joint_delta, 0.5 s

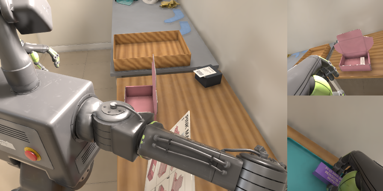R joints 82 98 -127 84 39 -34 97, 259 -710 826, 0 -1 -100, 38 -92 1, 24, tips 16 27 124, 21 67 125, 4 67 125, -13 65 122, -28 64 109. L joints 79 98 -74 128 118 -43 -12, 363 267 1105, 5 -36 -93, -79 55 -25, 31, tips 15 -24 125, 21 -70 125, 4 -69 125, -13 -70 122, -27 -72 109. Torso joints 475. Base. Camera -298 -444 1639, 72 31 -62, 37 -93 -3

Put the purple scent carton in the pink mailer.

R501584670642565377315485t500507498i500495499m500499500r500499500l500500500 L499500500500500501500499t500501499i500500500m500500500r500500500l500500500 B500500500
